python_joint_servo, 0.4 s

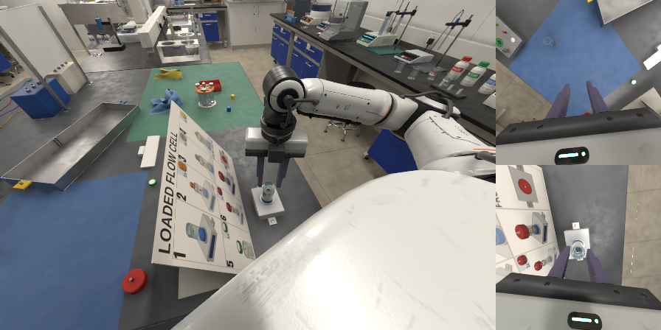R joints 59 66 -54 130 -95 104 -81, 341 -275 913, 0 0 -100, -63 -78 0, 41. L joints 103 33 -93 63 -82 98 -119, 581 264 1010, 0 0 -100, 52 -86 0, 41. Torso joints 341. Base. Camera 134 -47 1309, 54 -40 -74, -60 -80 0
right.servo_j([1.032, 1.150, -0.939, 2.273, -1.650, 1.808, -1.418])
right.gripper.move(0.041)
left.servo_j([1.789, 0.579, -1.621, 1.093, -1.439, 1.717, -2.081])
left.gripper.move(0.041)
torso.move(0.341)
base.move(0.000, 0.000, 0.000)

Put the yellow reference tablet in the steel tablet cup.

right.servo_j([1.052, 1.143, -0.929, 2.253, -1.632, 1.827, -1.428])
right.gripper.move(0.030)
